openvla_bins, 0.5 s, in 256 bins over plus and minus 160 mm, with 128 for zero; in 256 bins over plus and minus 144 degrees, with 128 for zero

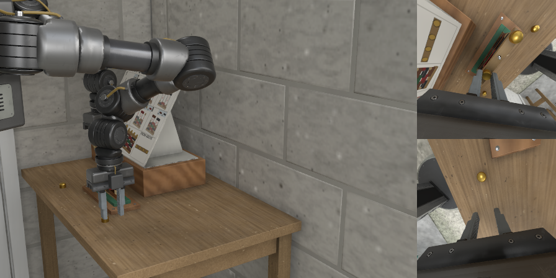R -247 188 1342, 1 97 26, 84 -14 52, 34. L -311 34 1558, 1 96 27, -60 22 -77, 20. Camera 589, -1 -96 -26

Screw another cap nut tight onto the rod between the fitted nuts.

128 128 128 128 128 128 79 128 128 128 128 151 135 69
